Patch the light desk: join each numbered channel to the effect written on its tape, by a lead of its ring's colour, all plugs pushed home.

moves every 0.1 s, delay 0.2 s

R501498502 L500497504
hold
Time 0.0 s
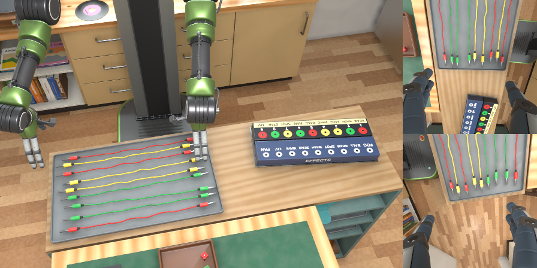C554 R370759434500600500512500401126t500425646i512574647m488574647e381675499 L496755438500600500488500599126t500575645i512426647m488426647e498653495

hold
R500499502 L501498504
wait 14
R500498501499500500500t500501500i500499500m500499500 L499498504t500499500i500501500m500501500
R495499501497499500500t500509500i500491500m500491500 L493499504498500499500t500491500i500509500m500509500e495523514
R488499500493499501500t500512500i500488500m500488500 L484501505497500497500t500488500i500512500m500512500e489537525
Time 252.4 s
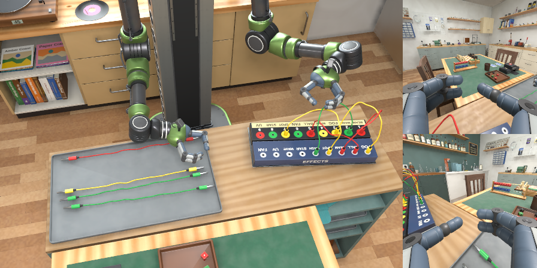C554 R497773434578514439440492420022t500480630i512519631m488519631e437752539 L588737452471511405405509530023t500521630i512481631m488481630e556751554

B501492462
B501495477
hold
hold
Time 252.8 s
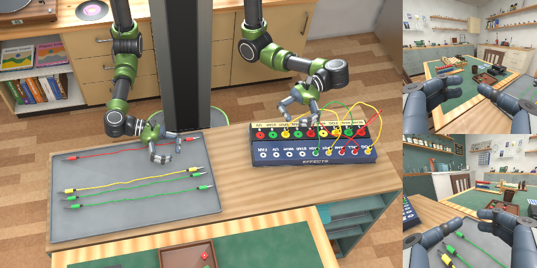C554 R475773432569514429430492429022t500480630i512519631m488519631e429752545 L567736438459511410410509543023t500521630i512481631m488481630e549751541

hold
hold
hold
hold
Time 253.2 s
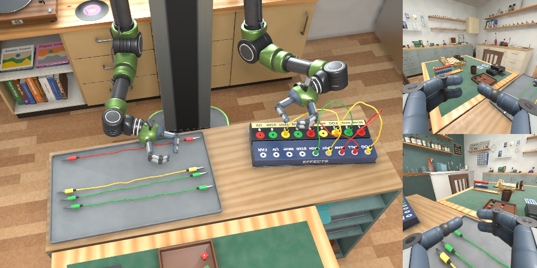C554 R475773433569514429429492430022t500480630i512519631m488519631e429752545 L567737437458511410410509543023t500521630i512481631m488481630e548751540

R493502498499499503500t500501499i500499500 L492505498502501498500t500499499
R486505494499499507500t500504498i500497499m500498499 L485512495505502497500t500496498i500503499m500502499
R472511488498497514500t500502500i500498500m500498500 L471524489511504493500t500498500i500502500m500502500
R460516482497496521500t500503499i500498499m500498499 L458534483516505490500t500496498i500503499m500503499
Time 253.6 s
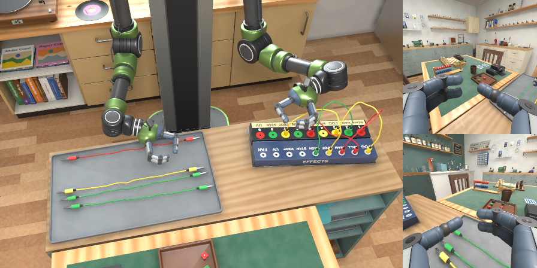C554 R474773432569515429430491430022t500480630i512519631m488519631e429752545 L566737437458512410410509544022t500520629i512481631m488481630e548751540

R449521477497495527500t500500501i500499500m500499500 L447544479520507486500t500500501i500501501m500501501
R442523474497495530500 L441550477522508482500
R438525473499494533500 L439555478522510480500
R436525473500494534500 L439557480522511477500
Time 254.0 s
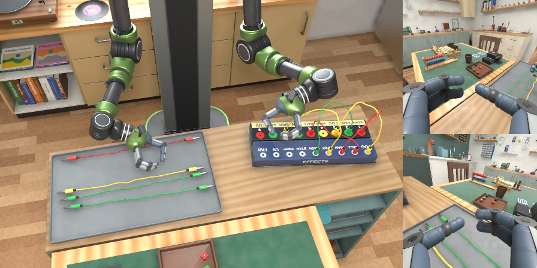C554 R462779427567527431436474427017t500483629i512517630m488517630e428752538 L553748431455531416414511550017t500517629i512483630m488483630e547751539

R434525473501493536500 L440560482522511475500
R432525474503493536500 L442561484521512472500
R429524475504493538500 L443562487520512470500
R428523476506493538500 L445560490518513467500
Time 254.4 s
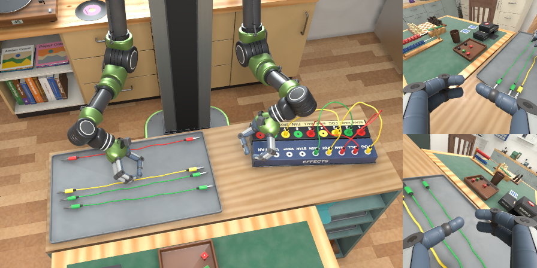C554 R443787418559549435455454424018t500482630i512517630m488517630e425751526 L535767425457560432424517562018t500518629i512483631m488483631e545750533

R428521479508494539500 L448556494515514465500
R428519482510494539500 L451552498512514464500
R430516487512495539500 L456545502509515463500
R432514491513496539500 L460538506506515462500
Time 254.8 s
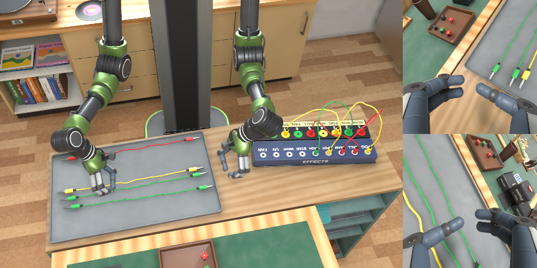C554 R420796411539572443481445418018t500482630i512517630m488517630e421748513 L518786422474583450441527576018t500518629i512483631m488483631e540748523

R435512495514497537500 L465530510503515463500
R440510498514498534500 L470524513500514465500
R452507500512499528500 L477516512499512471500
R465505501509500521500 L483511510498509478500
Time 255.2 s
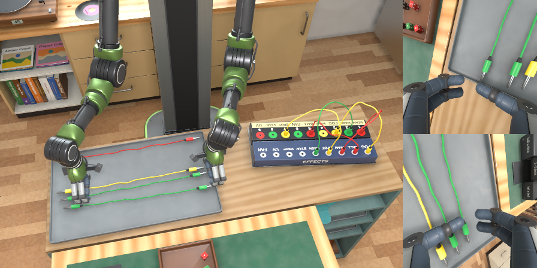C554 R399801408509589455505454411018t500482630i512517630m488517630e418744502 L507799424502591458467540586018t500518629i512483631m488483631e531745516

R480502501505500513500
L496502504
hold
hold
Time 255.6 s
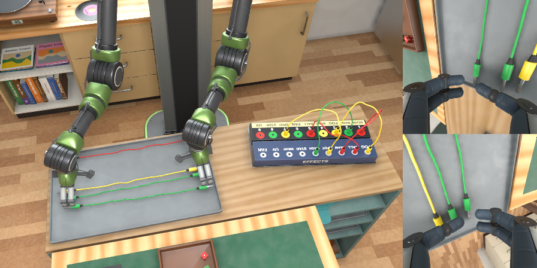C554 R387803408490593464515465407018t500482630i512517630m488517630e417741496 L502802426518588456486547587018t500518629i512483631m488483631e525744516

hold
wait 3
R502499501 L502500501
L503500501
hold
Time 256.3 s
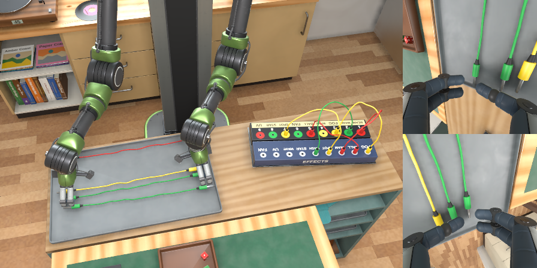C554 R386803408489593464515466407018t500482630i512517630m488517630e417741496 L502802426519588456486547587018t500518629i512483631m488483631e525744516

hold
L501499501
R501499501
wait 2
R503502501502500501500 L499502500503500500500
R505505500504500501500 L498506498507500501500
R508510498506500501500 L495511496512500501500
